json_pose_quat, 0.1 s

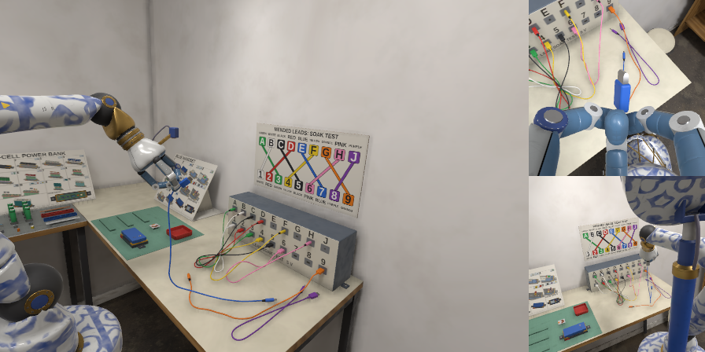R 372 -44 345, 53 -37 -76, -81 -49 -33, 3, tips 0 -5 134, 3 8 134, 12 -7 118. Base. Camera 30 -677 561, 70 67 -24, 70 -71 6
{"arm": {"position": [0.372, -0.044, 0.345], "rotation": [0.012, 0.791, -0.506, 0.343], "gripper": 0.003, "thumb": [0.000, -0.005, 0.134], "index": [0.003, 0.008, 0.134], "middle": [0.012, -0.007, 0.118]}, "base": [0.000, 0.000, 0.000]}

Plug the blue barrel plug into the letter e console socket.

{"arm": {"gripper": 0.000, "thumb": [0.000, 0.005, 0.126], "index": [-0.003, -0.004, 0.126], "middle": [0.013, -0.007, 0.117]}}
